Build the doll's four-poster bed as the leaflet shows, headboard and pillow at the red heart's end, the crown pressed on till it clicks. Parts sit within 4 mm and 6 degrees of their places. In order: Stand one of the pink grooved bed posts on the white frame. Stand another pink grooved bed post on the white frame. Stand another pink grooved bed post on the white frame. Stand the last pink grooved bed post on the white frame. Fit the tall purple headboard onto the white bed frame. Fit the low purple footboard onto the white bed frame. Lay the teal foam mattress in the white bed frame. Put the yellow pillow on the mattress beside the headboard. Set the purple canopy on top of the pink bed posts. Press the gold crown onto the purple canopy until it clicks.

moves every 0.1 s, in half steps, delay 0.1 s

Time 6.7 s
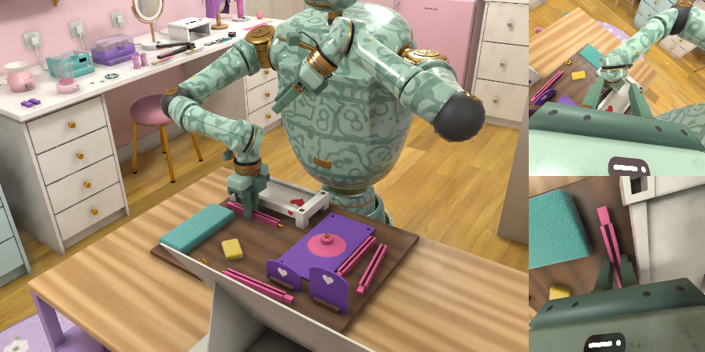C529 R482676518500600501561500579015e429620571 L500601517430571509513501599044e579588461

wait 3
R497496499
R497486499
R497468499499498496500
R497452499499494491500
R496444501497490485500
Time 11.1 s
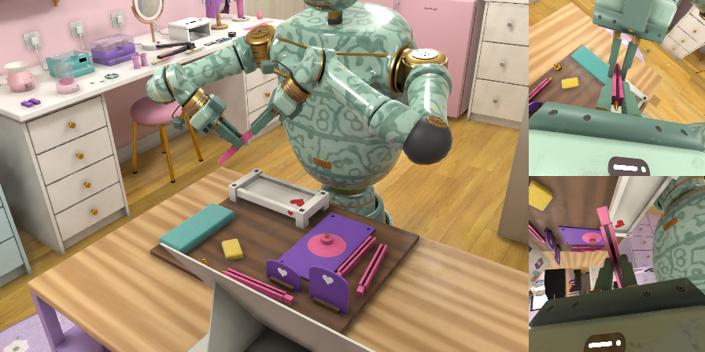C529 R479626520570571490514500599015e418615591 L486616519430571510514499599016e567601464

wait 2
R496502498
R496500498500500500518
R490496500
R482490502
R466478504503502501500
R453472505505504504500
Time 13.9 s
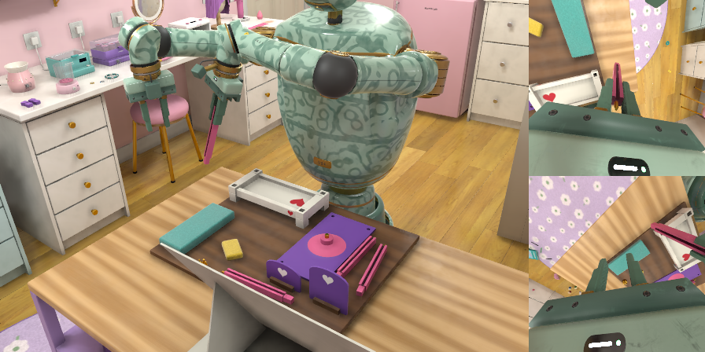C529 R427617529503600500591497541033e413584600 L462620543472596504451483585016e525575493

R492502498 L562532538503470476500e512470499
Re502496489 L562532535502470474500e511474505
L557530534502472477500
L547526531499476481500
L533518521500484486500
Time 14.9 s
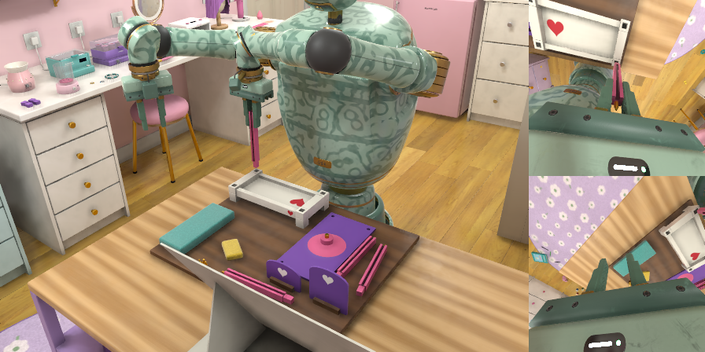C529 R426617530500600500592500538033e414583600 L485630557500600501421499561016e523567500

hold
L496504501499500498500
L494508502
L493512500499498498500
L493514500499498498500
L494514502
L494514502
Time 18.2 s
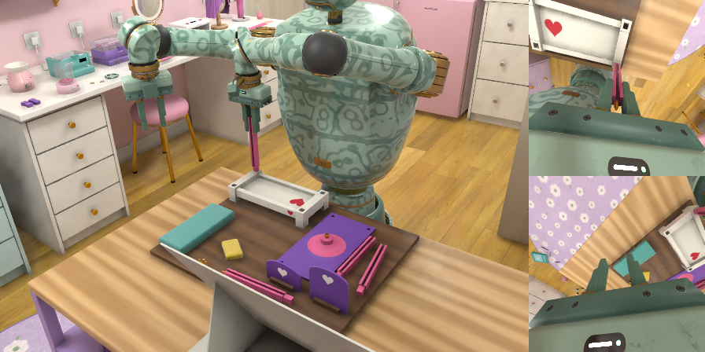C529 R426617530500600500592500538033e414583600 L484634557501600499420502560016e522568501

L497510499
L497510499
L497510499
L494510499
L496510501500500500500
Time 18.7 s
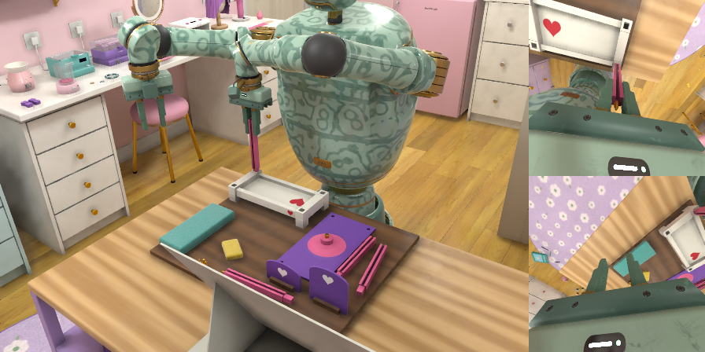C529 R426617530500600500592500538033e414583600 L484636557501600499420502560016e522569501

L496510501
L496510501501500502500
L494510499
L494510499
L494512499
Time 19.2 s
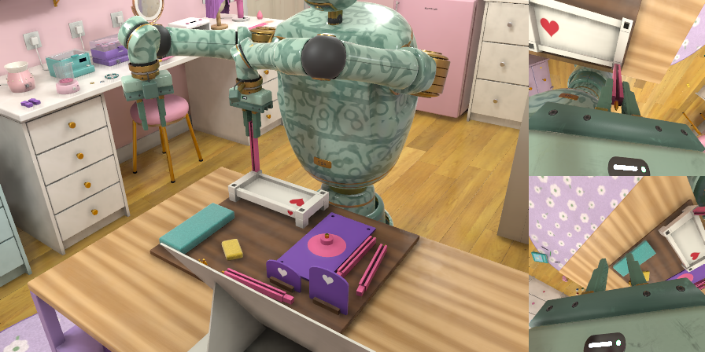C529 R426617530500600500592500538033e414583600 L484638557501600499420501560016e521570501

L496514501
L496514501499500498500
L496512501
L496510498
L496510498499500498500
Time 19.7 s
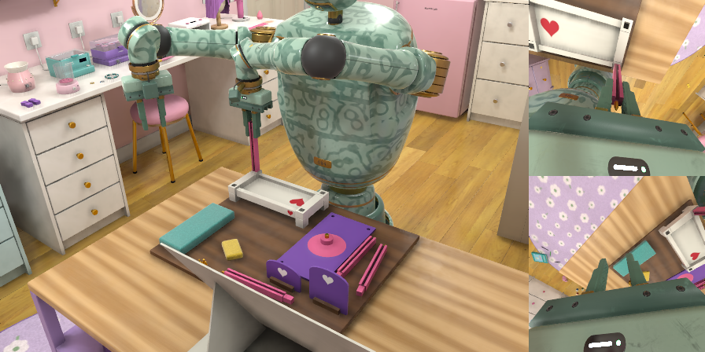C529 R426617530500600500592500538033e414583600 L484638557501600499420502560016e521570501

hold
R496504501 L496502501500500500500
hold
hold
hold
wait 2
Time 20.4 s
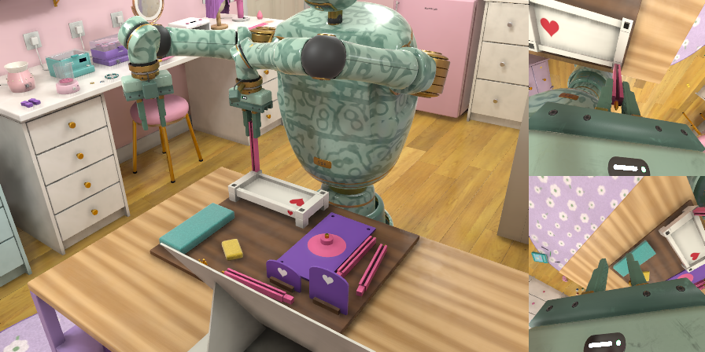C529 R426617530500600500592500538033e413583600 L484638557501600499420501560016e521570501

L494502499500500500519
L494500499
L496492501
L496472501
L494450499
L494434499
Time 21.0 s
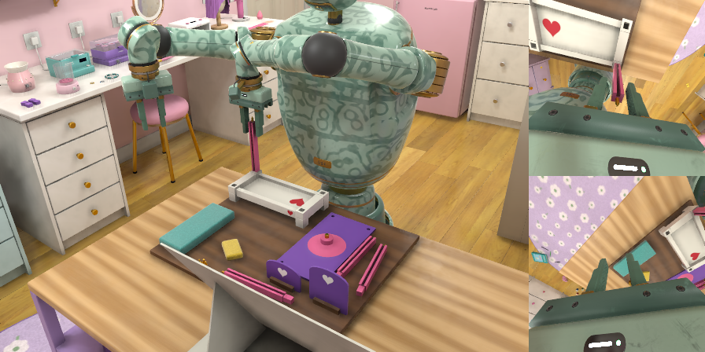C529 R425617530500600500592500538033e413583600 L484635557501600499420501560035e522568501

L496428498502500499496
L494424492
L494428477e540456480
L494456444e543480456
L494488412e549502433
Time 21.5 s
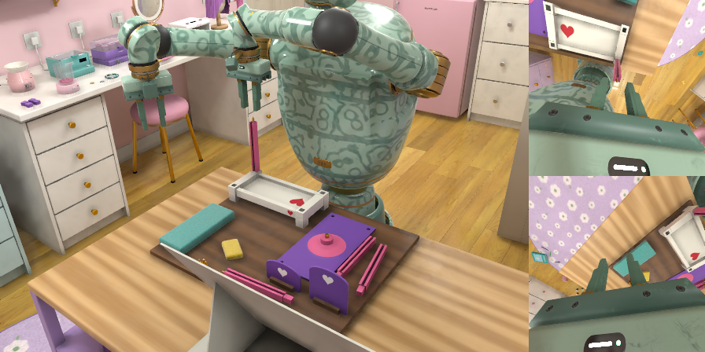C529 R426617530500600500592500538033e413583600 L484615555500600499420501560031e527557502

L496510394e557514420
L499516392e558522422
L508524398
L518532406
L530542412
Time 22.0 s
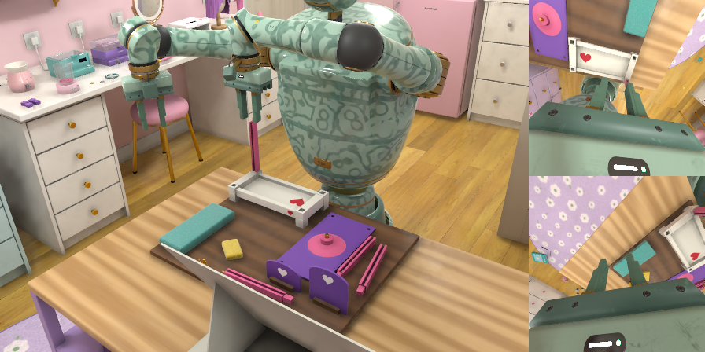C529 R425617530500600500592500538033e413584600 L485616529501600500420500561031e538562486

L540548420
L552556426
L557562430e594550436
L561564432e599554443
L561564432e605552451
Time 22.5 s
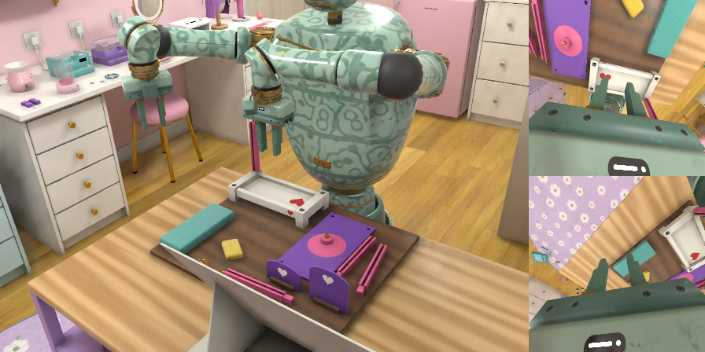C529 R426617530500600500592500538033e413584600 L497629509500600500420500561031e554573471

L561564432e606556460
L561562432e613554467
L561562432
L561562432
L561564432499502498500
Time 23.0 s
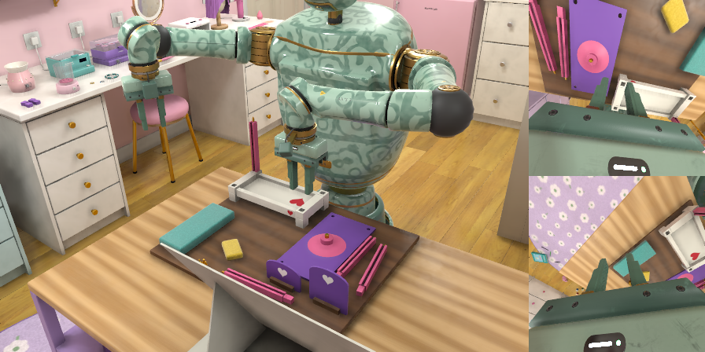C529 R426617530500600500592500538033e413583600 L514645491500600500420500560031e576587462

L562564431
L562564431
L562562434
L562552446500500500500
L560540460
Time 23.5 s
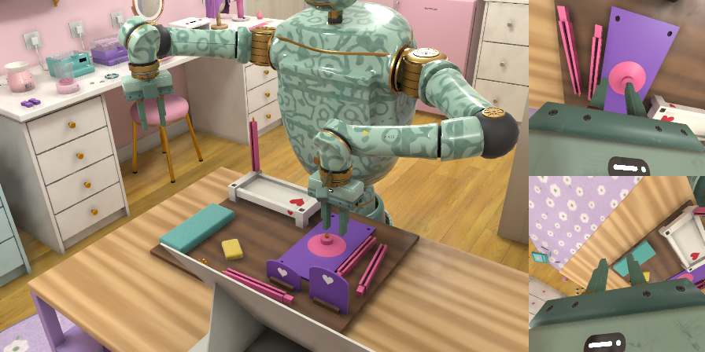C529 R426617530500600500592500538033e413583600 L531661473500600500421500561031e598598462

L538524477
hold
hold
hold
hold
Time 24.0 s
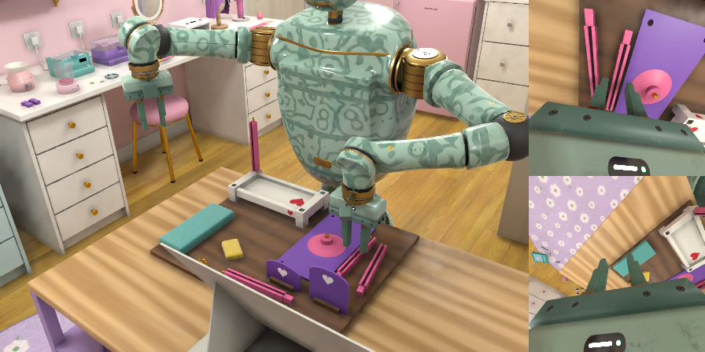C529 R425617530500600500592500538033e413583600 L540666468500600500421500561031e608601465

L497506499
L494510499
L494512499
L496512498
L496514498497500499500
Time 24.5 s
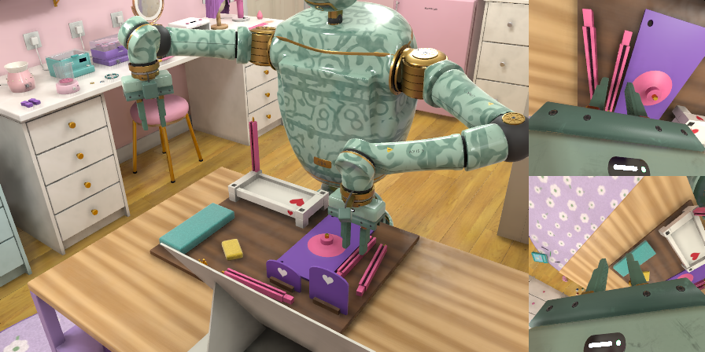C529 R425617530500600500592500538033e413583600 L540667467500600500421500561031e607601465

L497514499
L497514499
L497514499
L497514499
L497514499
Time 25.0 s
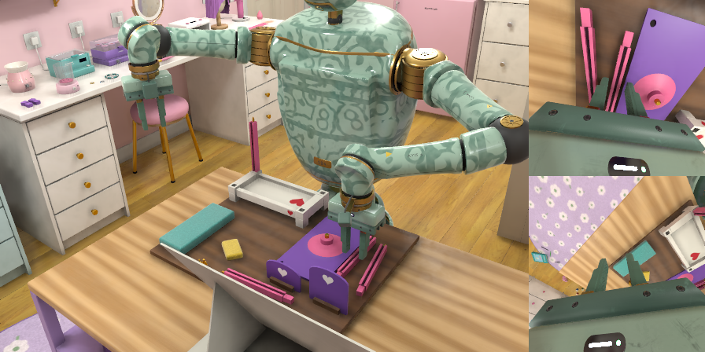C529 R426617530500600500592500538033e413583600 L540670467500600499421501561031e607603465

L496514501
L496514501
L497514499
L497514499
L497510499
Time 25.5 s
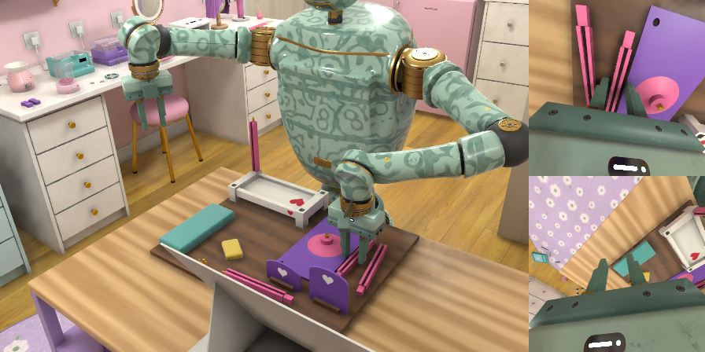C529 R425617530500600500592500538033e413583600 L540674467500600499421501561031e607604465

L497508502
R496504498
R497504499 L497502499
hold
R496502501
hold
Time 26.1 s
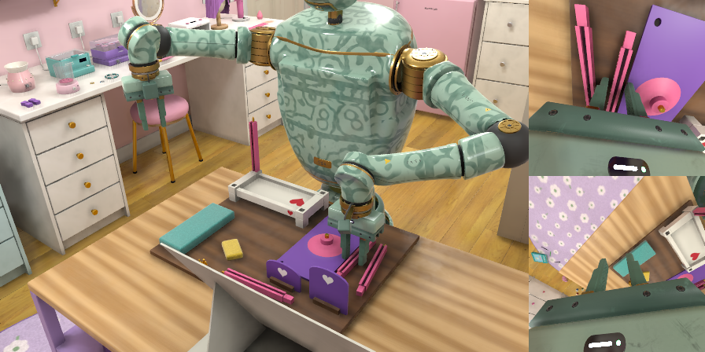C529 R426617530500600500592500538033e413583600 L540674467500600499421501561031e607605465

hold
hold
L496502501500500500470
hold
hold
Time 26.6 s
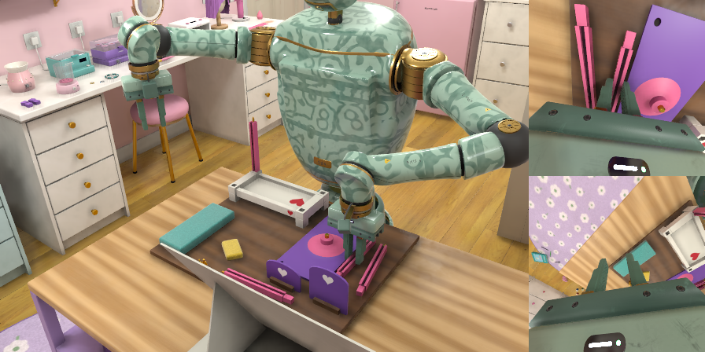C529 R425617530500600500592500538033e413583600 L540674467500600499421501561015e607605465

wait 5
L500502500
hold
hold
hold
L497496499
L496486498
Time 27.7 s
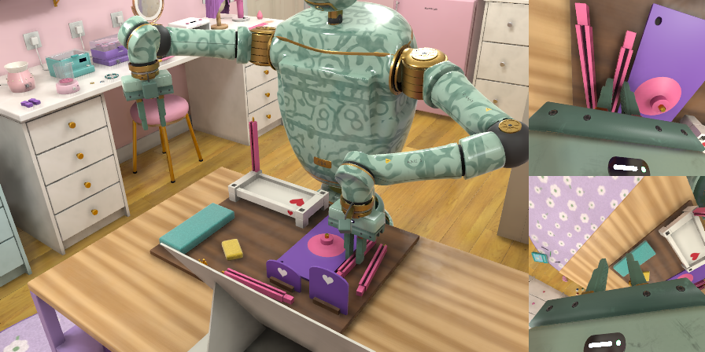C529 R425617530500600500592500538033e413583600 L540674467500600499421501561015e607605465

L491470501503498501500
L485458506506494501500
L470454516511486502500
L454456524517478503500
L442460532521472505500
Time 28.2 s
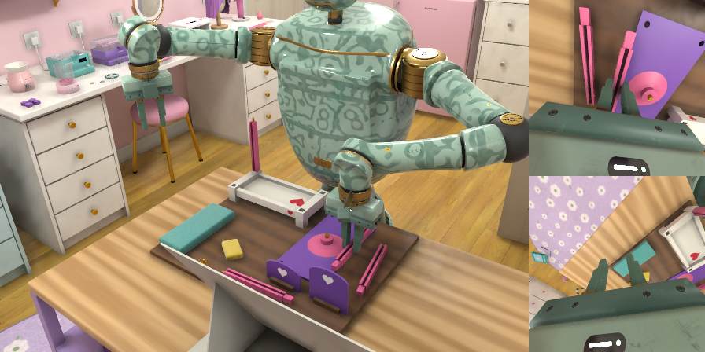C529 R426617530500600500592500538033e413583600 L537666469498600503418497557015e606601464

L439462534523470506500
R501502497499500498500 L439462534523470506500
R508500497496500498500 L436462534524470503500
R525496495488500496500 L436460534524470503500
R545492491480500492500 L437460535526472502500
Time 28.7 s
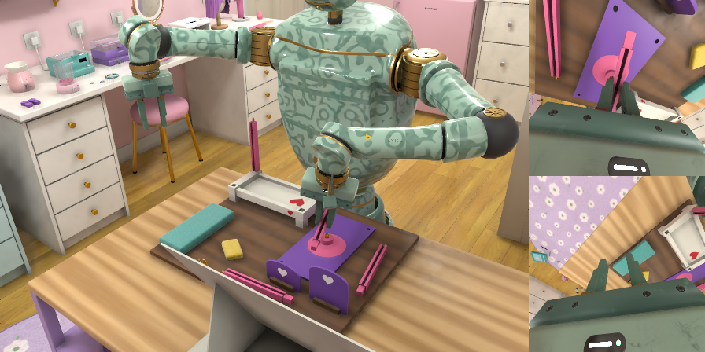C529 R426617530501600499592500538033e413584600 L522655478491597521406485532015e595597462

R563484489472500487500 L439460534524472500500
R574480488466500485511 L438462533525472498500
R579478488463500484500 L438462533528472498500
R579478488464500483500 L438460533528472498500
R579478485464500483500 L439460534527474497500
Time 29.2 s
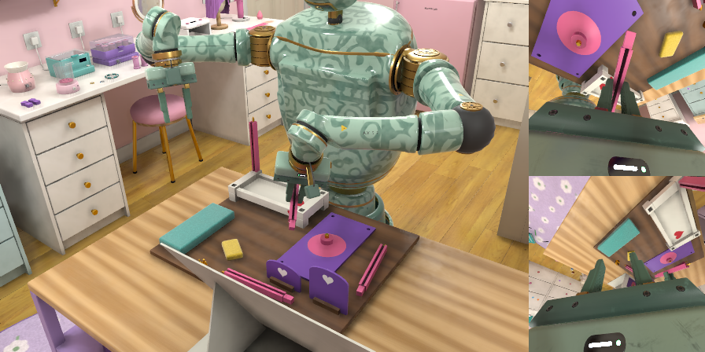C529 R444612527510596473592501538044e412592604 L506643487484590540402481502015e584594461

R579478485464500483500 L438460533525474495500
R579478488464500483500 L438460533527474494500
R576478487466498485500e509536460 L439460531529476493500
R569486485469498487500 L441462530529478493500
R559498480475500488500 L446466527524480493500
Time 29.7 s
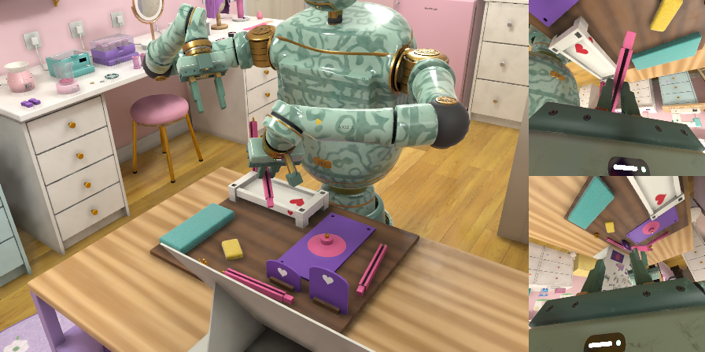C529 R465605524522581445593500538044e413602603 L491632496477579557404490475015e572591462

R544514473483500492500 L457474522520484494500
R529526468489498495500 L467482515514488495500
R519532468 L481492508508492497500
R510532472499500498500 L489498502
R504526478
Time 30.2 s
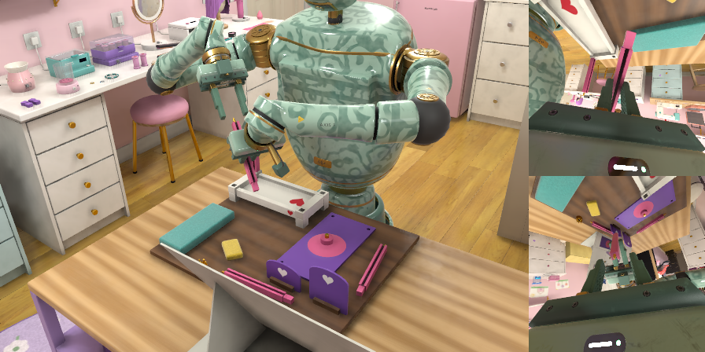C529 R477608517527571435592500538044e415611597 L482625501473571565407500462015e565590464

R501518487
R497510495
hold
hold
R495508496
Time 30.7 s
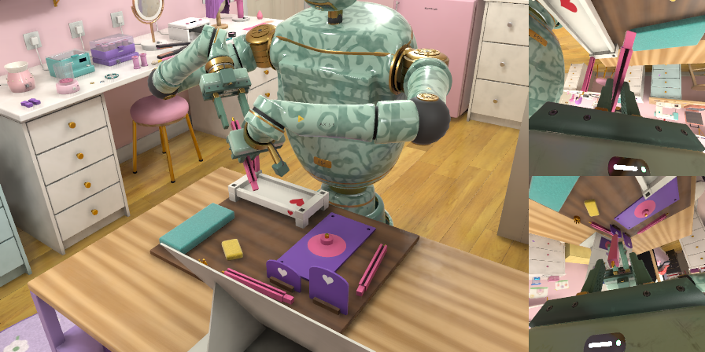C529 R478611514527571435593500538044e416612595 L482625501473571565408500462015e565590464

R497514492
R500520486499498498500
R499526481
R498526482
R497522485
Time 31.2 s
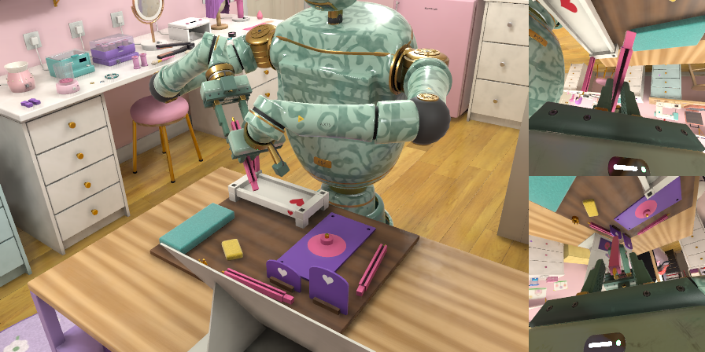C529 R479616511528570434592500539044e417615594 L482625501473571565408500462015e565590464

hold
R496506498
hold
R494504499500498500460
R494504499500498500460
R496504501500500500470
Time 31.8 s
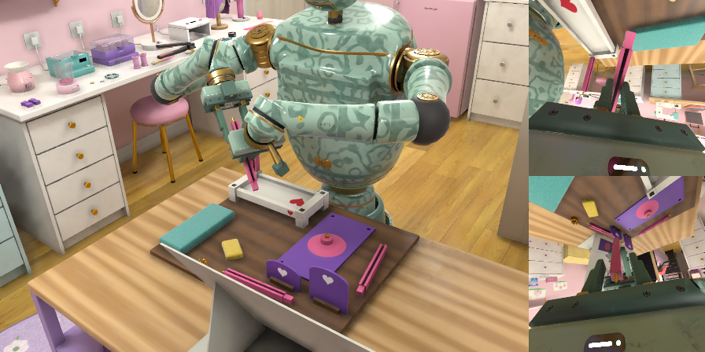C529 R479617509528570435592500539030e418616593 L482625501473571565408500462015e565590464

hold
hold
hold
hold
L496502498502500499518
L499496491
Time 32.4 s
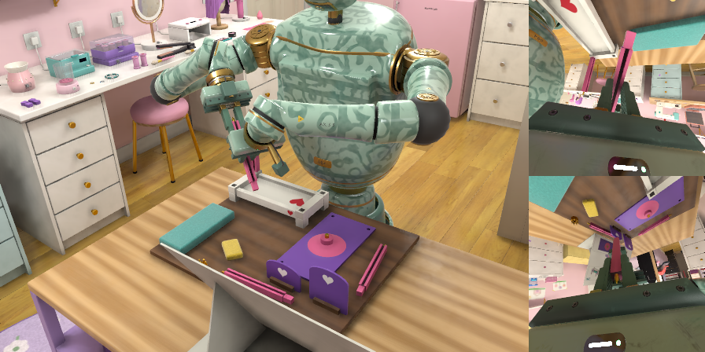C529 R479617509528570434592500539016e418616593 L482625501473571565407500462016e565590464

L503488483500500500500
R500504500502502499500 L513482469496502501500
R506504501505504497500 L525484459492506503497
R521508505513510494500 L544510454483512504500
R537512509522516493500 L561538454475518505500
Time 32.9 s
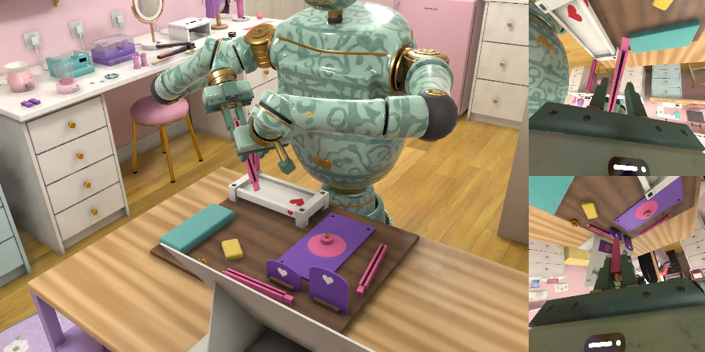C529 R480618510527572436593498537016e418616592 L486621495473573563407497465030e568588463

R548514511528522491500 L569554456470522506500
R549514512529524490500 L571558455470524506500
R551514514529526490500 L571558455471526503500
R551514514529526493500 L572556456469526501500
R551512514527526494500 L572558456469526501500
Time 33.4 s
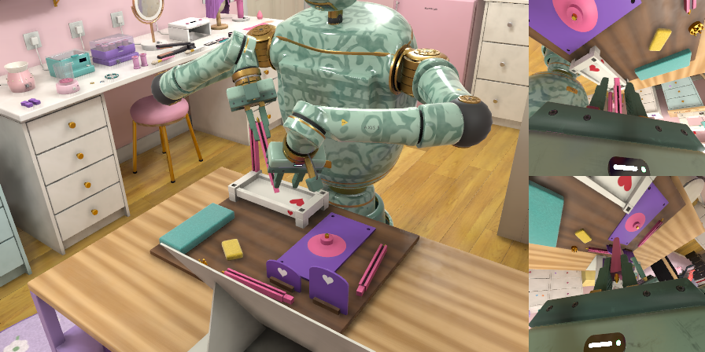C529 R494621513521584450598484514016e423610577 L505635483481586547402485487030e583591461

R551512514527526494500 L572558456471528500500
R551514514528528495500 L571556455472528497500
R551514514528528495500e564458420 L571556455472528497500
R552512513527530497500e568458425 L572556453472528497500
R551512514526530499500e569460431 L573556455473528496500
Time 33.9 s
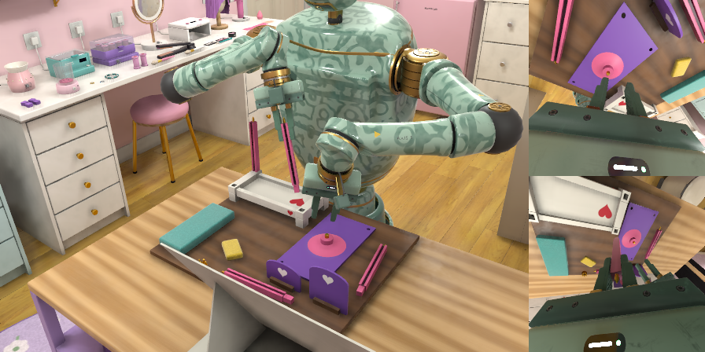C529 R508624517513594468597481484016e433603560 L525649471489596526403485516030e598595462

R549514515524530500500e573462436 L572554456474530494500
R549518515524530500500e576472441 L569554456473530492500
R548520514526530502500e580484443 L562548460477526491500
R548522514524530503500e582486450 L551538468481520493500
R542522512519528504500e573482458 L533526478488514496500
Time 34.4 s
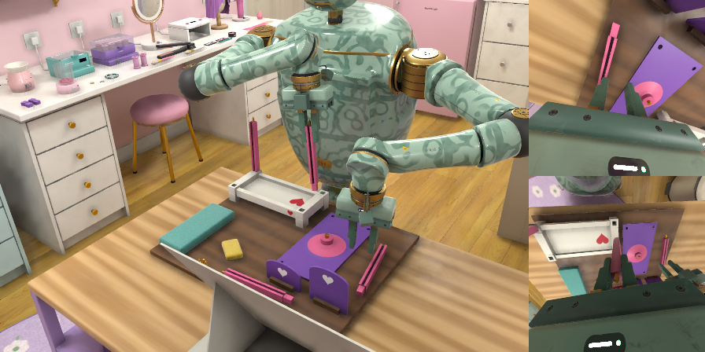C529 R522627521505599488588490454016e447597548 L544663460498600505409496542030e611600466

R535518513517524503500 L518516488493508497500
R523514509512516504500 L506508494498504497500
R512510504508510502500
R506506501e532488486
R500504500502502499500 L496502501
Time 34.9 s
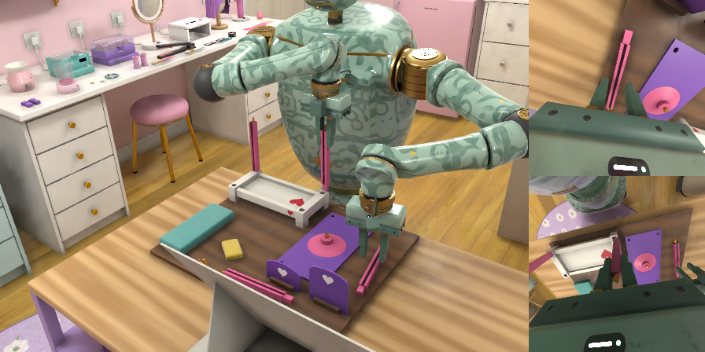C529 R529631523500600500579500439016e458596542 L548665458500600501412500548030e615601467

hold
R496502501
hold
R494502502
R494504502
R492506503498500501500
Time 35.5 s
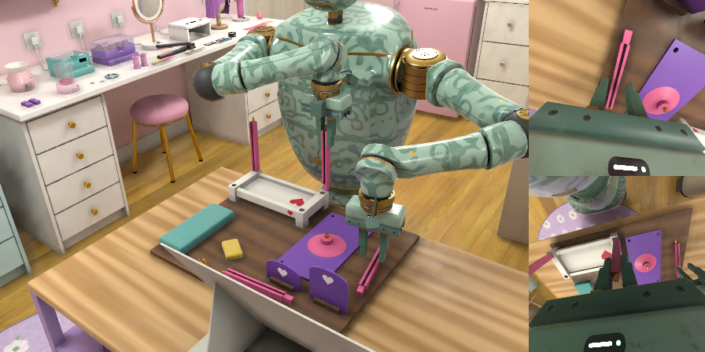C529 R529631524500600500579500439016e457595542 L548665458500600501412500547030e615601467

R488508503
R488508503498498501500
R489510505
R492512503
R496514501
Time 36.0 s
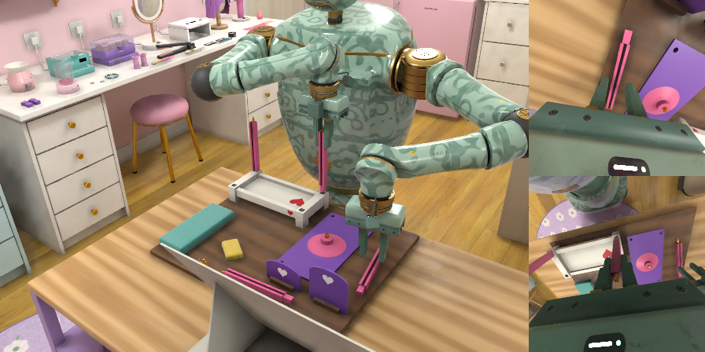C529 R528632525499600499580500440016e456596543 L548665458500600501412500547030e615601467

R497514499
R497514499
R496514501
R496514501
R496516501
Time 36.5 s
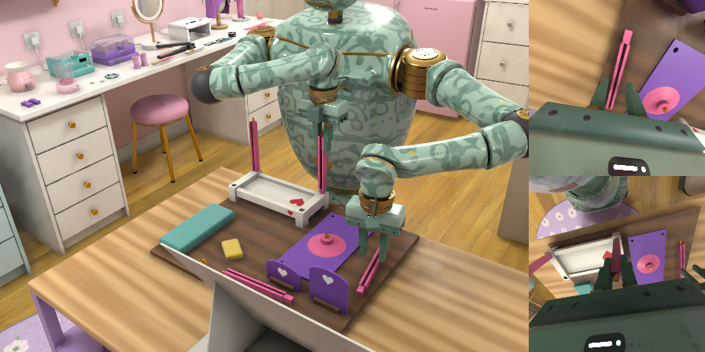C529 R528635525499600499580500440016e456598543 L548665458500600501412500547030e615601467

R496516501
R496514501
R497512499
R497512499
R496510501
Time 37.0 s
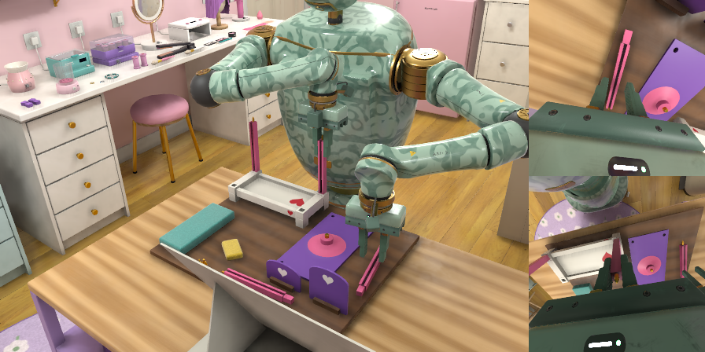C529 R528638525499600499580500440016e455600544 L548665458500600501412500547030e615601467

R494510499500500500500
R496502501
hold
hold
hold
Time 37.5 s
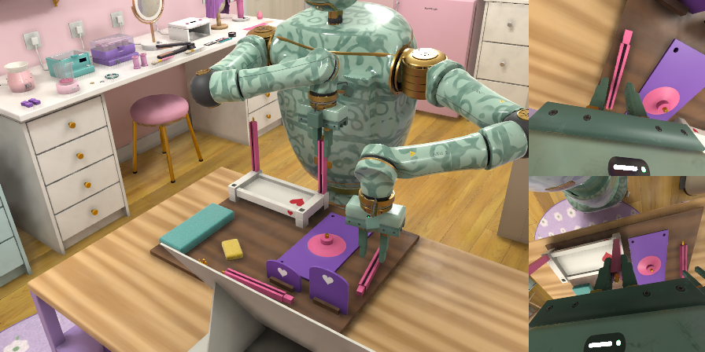C529 R528638525499600498580500440016e455600543 L548665458500600501412500547030e615601467

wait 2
L497506499
R494502499500500500519 L497514499
R494498499 L498524501
R497492499 L497534502
R497472499 L496538501
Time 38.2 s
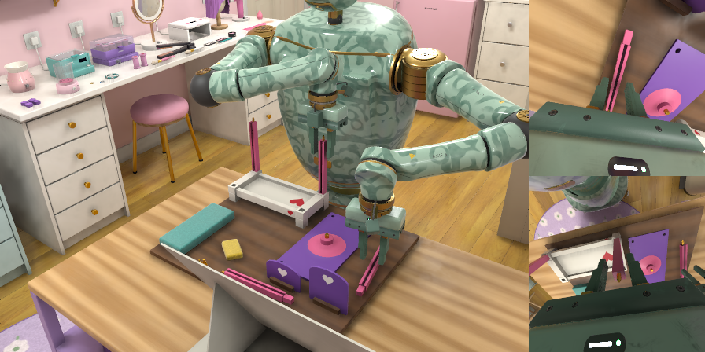C529 R527638525499600498580499440035e455599544 L548668458500600501412500547030e615602467

R497452499 L497536499
R497444499 L498526501498500501500
R497448502 L498516501498500501470
R496462501
R496478501
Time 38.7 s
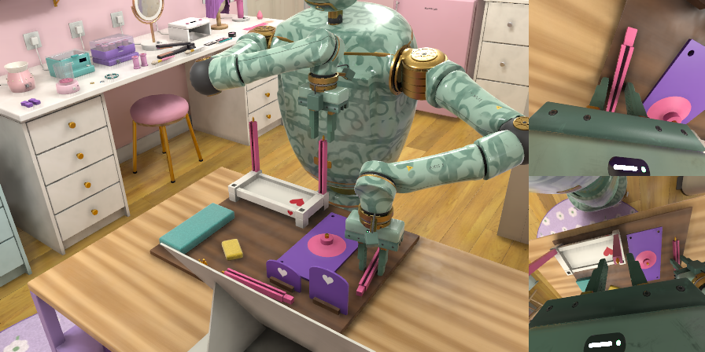C529 R528626525499600498580500440035e456591543 L548675458500600500412500547025e614605467

R496490498
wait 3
L497502499
hold
hold
R490500500497496499500 L497494499
